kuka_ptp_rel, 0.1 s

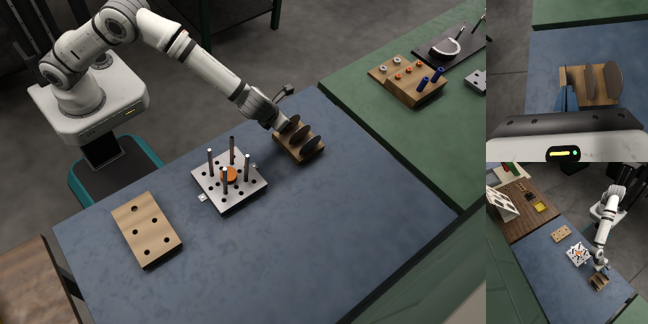R joints -28 44 79 47 46 93, 633 434 87, 5 61 -79, 100 -8 0, 1. Torso joints 455. Base. Camera 1067 -144 960, -39 37 -84, 65 76 2

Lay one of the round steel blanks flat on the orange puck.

PTP_REL {A1 0.02, A2 -0.45, A3 -0.20, A4 -0.45, A5 0.46, A6 0.63}
GRIP(0.1)
